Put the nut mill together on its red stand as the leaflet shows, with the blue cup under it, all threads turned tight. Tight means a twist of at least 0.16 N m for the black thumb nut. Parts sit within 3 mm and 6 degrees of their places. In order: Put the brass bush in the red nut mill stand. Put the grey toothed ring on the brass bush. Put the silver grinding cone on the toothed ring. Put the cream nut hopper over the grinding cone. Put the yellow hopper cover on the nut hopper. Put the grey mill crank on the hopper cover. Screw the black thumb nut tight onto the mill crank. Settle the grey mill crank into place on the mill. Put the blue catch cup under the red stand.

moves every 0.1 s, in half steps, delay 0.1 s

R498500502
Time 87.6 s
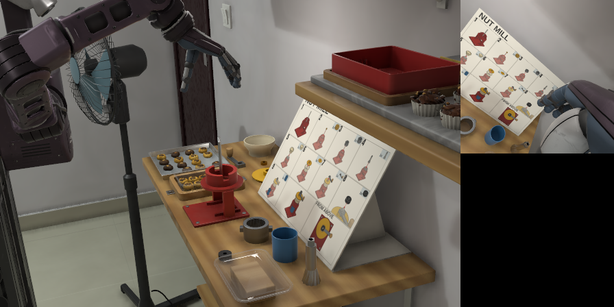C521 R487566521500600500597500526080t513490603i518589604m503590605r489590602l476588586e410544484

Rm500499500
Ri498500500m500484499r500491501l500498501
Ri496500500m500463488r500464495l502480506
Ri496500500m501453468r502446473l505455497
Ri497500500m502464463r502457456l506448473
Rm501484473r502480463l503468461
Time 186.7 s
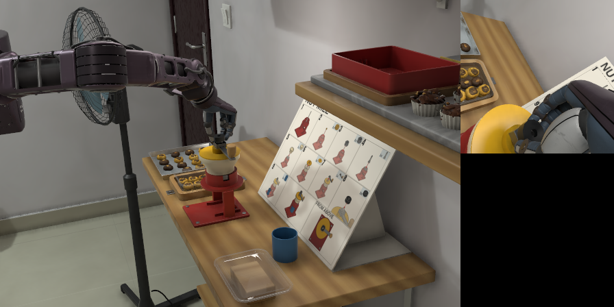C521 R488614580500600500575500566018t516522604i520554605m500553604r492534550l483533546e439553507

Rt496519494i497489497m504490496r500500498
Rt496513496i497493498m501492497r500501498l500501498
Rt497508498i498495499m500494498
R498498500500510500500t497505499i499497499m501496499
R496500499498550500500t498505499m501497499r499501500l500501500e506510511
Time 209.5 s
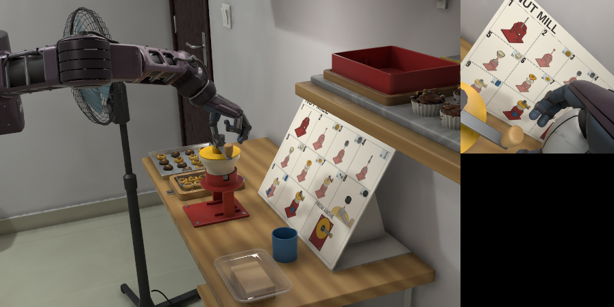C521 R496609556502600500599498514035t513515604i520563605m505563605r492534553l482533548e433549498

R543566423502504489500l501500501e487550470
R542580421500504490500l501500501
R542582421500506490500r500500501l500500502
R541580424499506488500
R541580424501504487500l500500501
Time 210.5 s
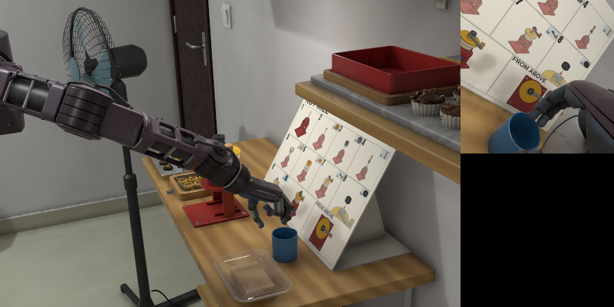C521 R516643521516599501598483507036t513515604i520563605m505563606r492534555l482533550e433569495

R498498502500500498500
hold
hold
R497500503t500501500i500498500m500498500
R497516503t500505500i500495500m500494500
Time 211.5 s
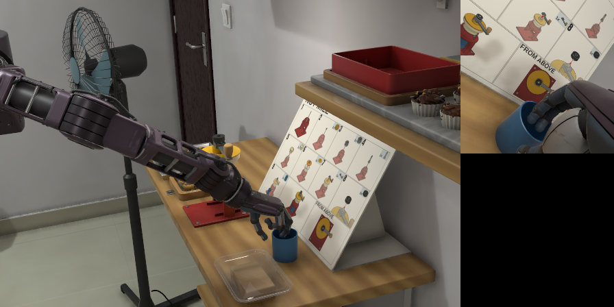C521 R516650521517599501598483507023t513520604i520557605m505555606r492534555l482533550e433574497

R498498500t500504500i500494500m500494499
Rt500504500i500494500m500494500
Rt500504500i500494500m500495500
Rt500504500i500494500m500495500
Rt500504500i500494500m500495500
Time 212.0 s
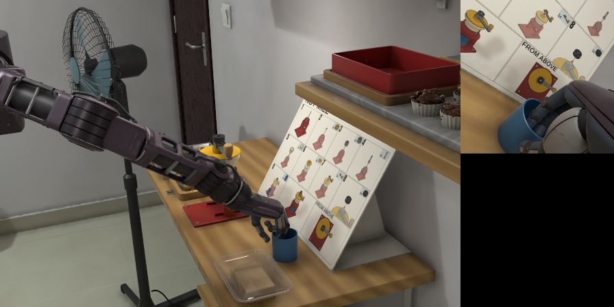C521 R516651521517599501598483507009t513526604i520548606m505546605r492534555l482533550e433575497

Rt500504500
Rt500505500i500497499
Rt500504499i499496499m500498499
Rt501510497i498494498m499495497r500500498l500500498
R498496502t502515494i498492496m499493495l501500498
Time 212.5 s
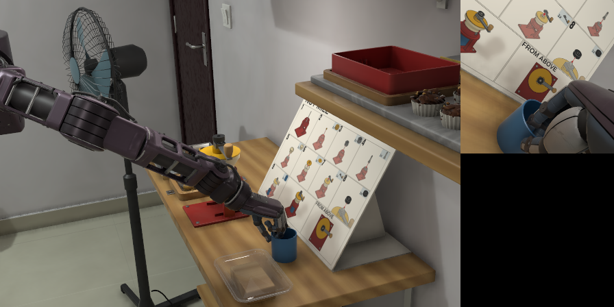C521 R516651521517599501598483507001t513529605i520543606m506543606r492534555l482533550e433575497

R497484503r500500497
R495470503t502516494i498491496m499492496l501500498e496474491
R480456504500496500500r500500498
R469448507500492500500i497492497r500500498l500500498
R457452509500488500500
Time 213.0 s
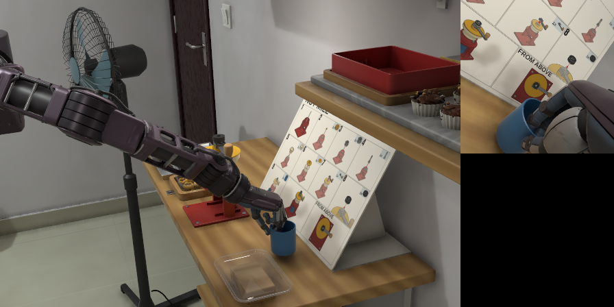C521 R514644522517598501598483509000t512530604i521542605m505542605r492534552l483533547e431569492

R450464513500486500500r500500498l500500498
R425492520500478500500
R397518526500470500500r500500498l500501498
R380532530500466500500
R379532534500464500500
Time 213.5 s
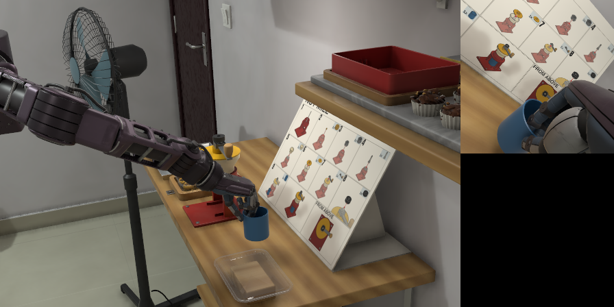C521 R498641525517598504595482524000t512530604i520542605m505542605r492534550l482533545e422567483

R398524540500468502500r500501499l500501499
R423516549502472502500
R439506570500472502500
R446500591500468502500r499501499l500501499e522502516
R448496609500466500500e537504529
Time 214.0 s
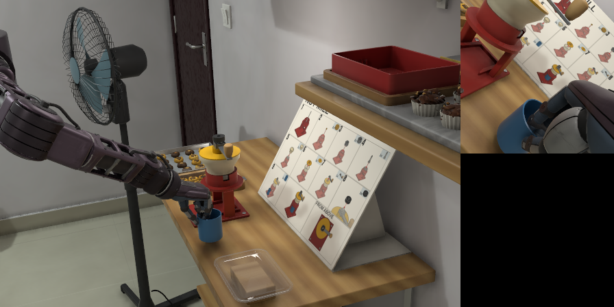C521 R473645539515598509584483552000t512530604i520542605m505542605r492535548l482534543e416570478

R449496613500464500500e545504537
R453500604500468502500
R464504588500472500500
R482506561500482500500
R500506537500490500500
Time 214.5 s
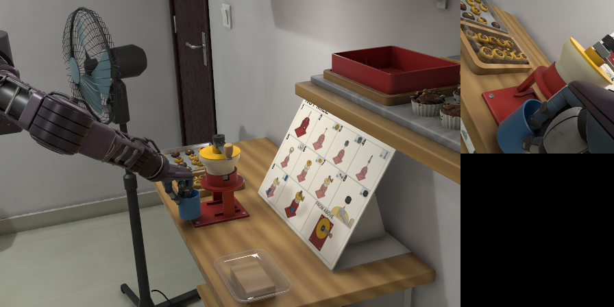C521 R462646565512599512566483573000t512530604i520542605m505542605r491536547l482535542e426572488

R515508521
R521508512
R514504507
R505500503502500500500
hold
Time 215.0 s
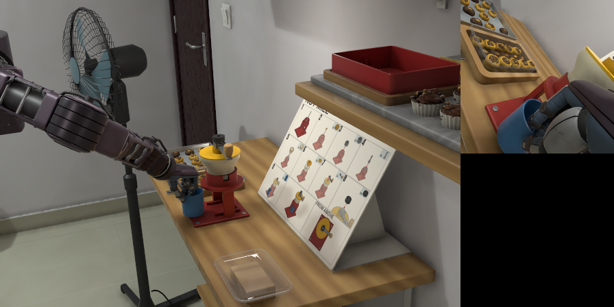C521 R465647569511599513564483575000t512530604i520542605m505542605r491536547l482535542e429573491

hold
R500504502498500498500
R505508505496500499500
R505510505
R501508504
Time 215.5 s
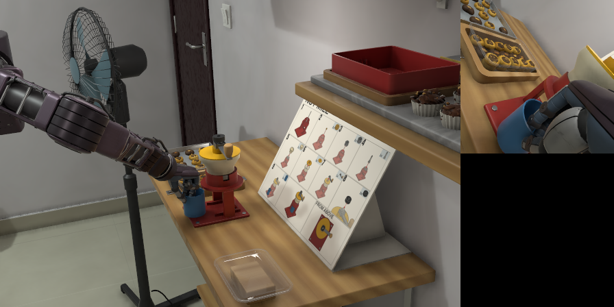C521 R466649569512599512564483575000t512530604i520542605m505542605r491536547l482535542e430574492

hold
R498502500
hold
hold
Rt501508498i499496499m500496498
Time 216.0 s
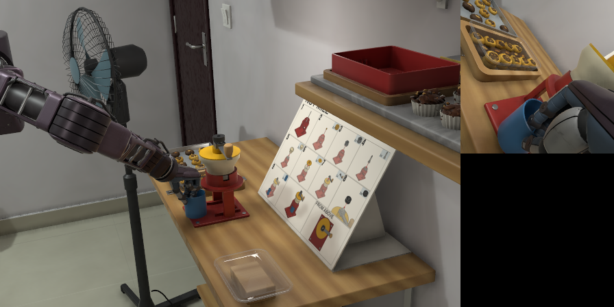C521 R466649569512599512564483575000t512530604i520542605m505542605r491536547l482535542e430574492

Rt501500500i500499500m500499500
Rt500498500i500502500m500502500
Rt500496500i500505500m500504500
Rt500494499i500509499m500511499r500500501l500500501
Rt500495500i501513499m500510500r500499504l500498504
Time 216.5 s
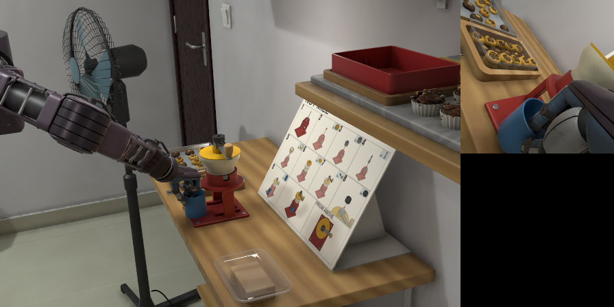C521 R466649569512599512564483575005t512526605i519543606m505544605r491536547l482535542e430574492

Rt500499500i500509499m500506500r500499503l500499503
R498498502t500503500i500504500r500499505l501498505
R498496502r500499504
R498494502r500499504l501499503
R498486500i500499500r500500502
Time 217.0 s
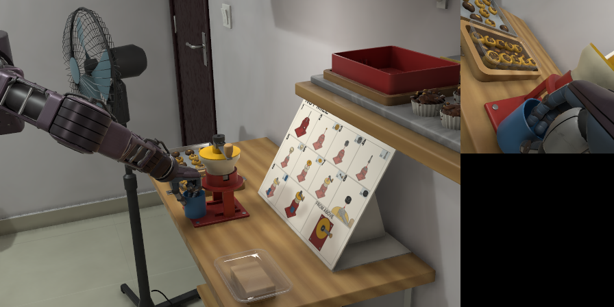C521 R466649570512599512564483575014t512526604i520553605m505552605r491534554l482533549e430574492

R498474500l500500501
R496466501r500500501l500500501
R492468500
R481476496
R465484489e483490479
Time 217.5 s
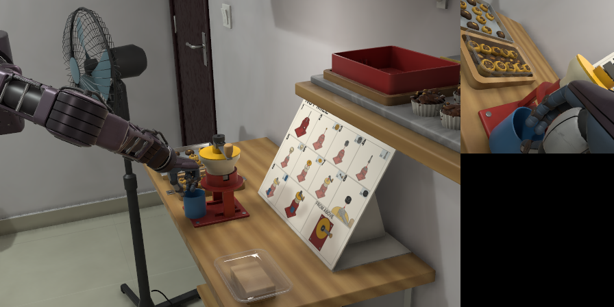C521 R465642569512599512564483575013t512526604i520552605m505552605r491534555l482533550e429570490

R452498486500502500500e479502478
R446516485502506498500
R448530489505518493500
R456542493508532488500
R463548500511542485500
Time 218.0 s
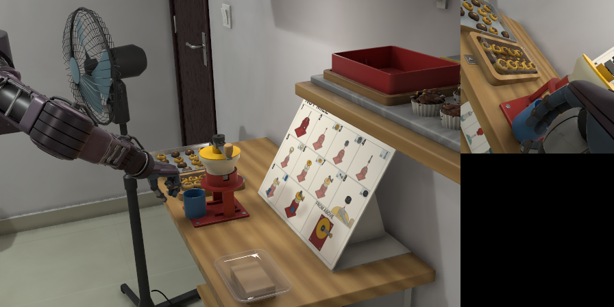C521 R454646566516598512570480568013t512526604i520552605m505552605r491534556l482533550e424574485

R468552505515548483500
R473550506514548481500e500582537
R477544505513544483500e496576538
R482530504508530488500e491558526
R490514502503516493500
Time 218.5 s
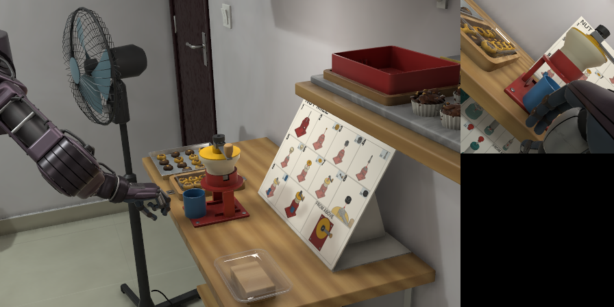C521 R447658566536592513587462532013t512526604i520552605m505552605r491534556l482533550e421596493

hold
R500500500500500500500
hold
hold
hold
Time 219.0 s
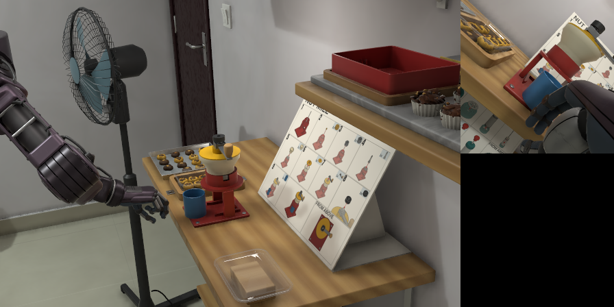C521 R447659566537592513587461530013t512526604i520552605m505552605r491534556l482533550e421598493

Rt513513498i498513500m498513500
Rt518528488i498519501m498515501
Rt516526488i498522501m498521503
Rt511516489i499516500m499522501
Rt508506494i500512499m500520499
Rt507502497i500509499m500515498
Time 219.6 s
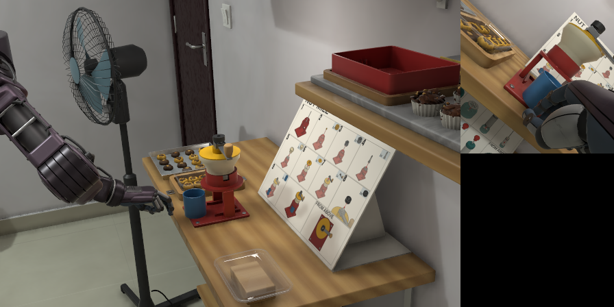C521 R447659566537592513587461530012t532553592i518577606m503579607r491534556l482533550e421597493

Rt506501498i500507499m500508498
Rt505501498i500506499
Rt505500498i500506498
Rt504500499
Rt504500499i500503499
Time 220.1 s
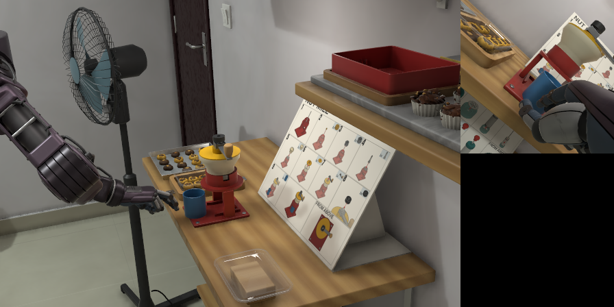C521 R447659566537592513587461530021t541555589i518587605m503590605r491534556l482533550e421597493

Rt503501499
R500500502t503501498
R507508505
R518514508
R527514511
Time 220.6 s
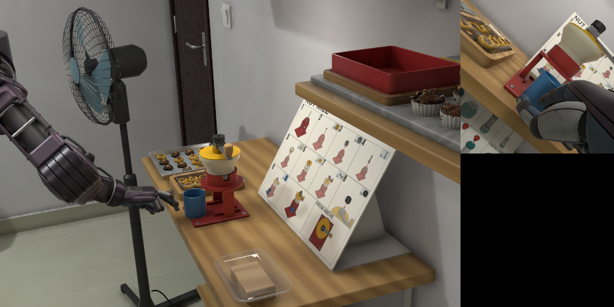C521 R447659566537592513587461530022t546555587i518591604m503590605r491534556l482533550e421598493

R534508513
R540504516
R547502519
R551500520e521492520
R551498520e521490522
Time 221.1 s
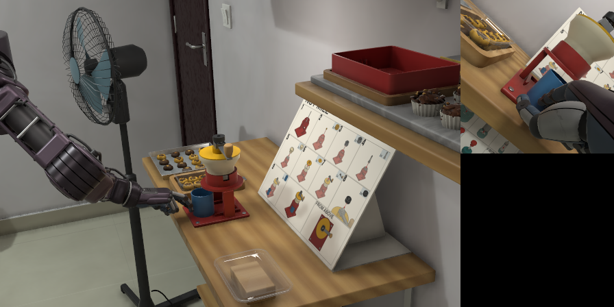C521 R457662569537592513587461530022t546555587i518590604m503590605r491534556l482533550e424598497

R545498517
R536498515
R525498511
R516500507
R509500504
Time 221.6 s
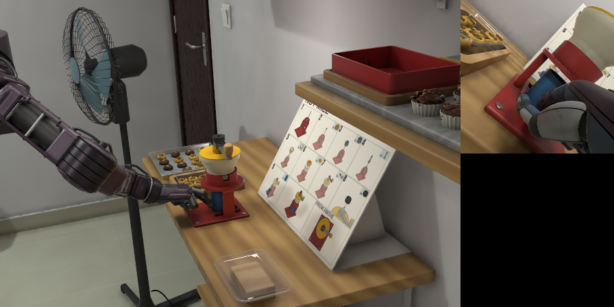C521 R468662573537592513587461530022t546555587i518590604m503590605r491534556l482533550e428597502

R502498502
R489498498
R472498492
R439498480
R416494473e477502468
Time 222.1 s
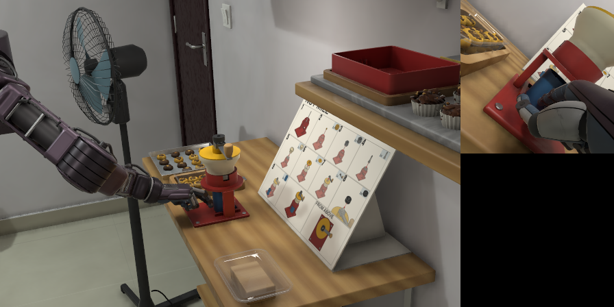C521 R466661573537592513587461530022t546555587i518590604m503590605r491534556l482533550e427597501

R419484475e479496468
R437472481e482492473
R450462484e480490472
R459460488e477494470
R474470493e483498479
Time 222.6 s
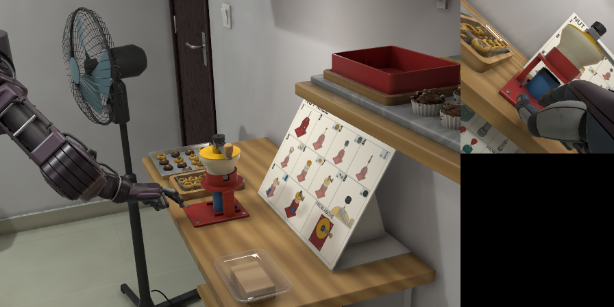C521 R448655566537592513587461530022t546555587i518590604m503590605r491534556l482533550e420596492

Re492500491
hold
hold
hold
hold
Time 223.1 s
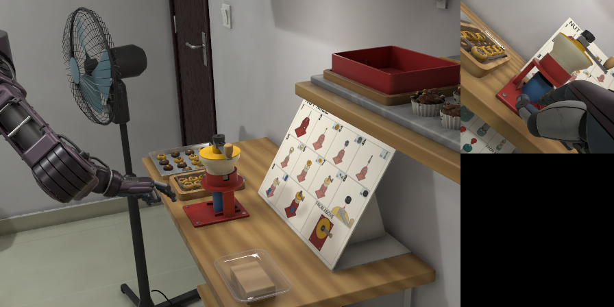C521 R446653566537592513587461530022t546555587i518590604m503590605r491534556l482533550e420596491

hold
hold
hold
hold
hold
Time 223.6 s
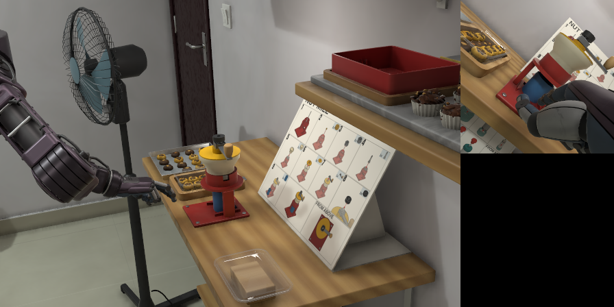C521 R446653566537592513587461530022t546555587i518590604m503590605r491534556l482533550e420596491

hold
hold
hold
hold
hold
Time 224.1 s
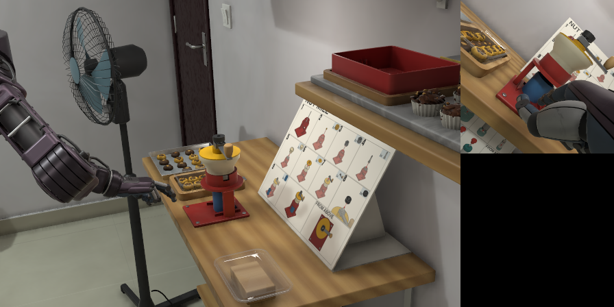C521 R446653566537592513587461530022t546555587i518590604m503590605r491534556l482533550e420596491

done
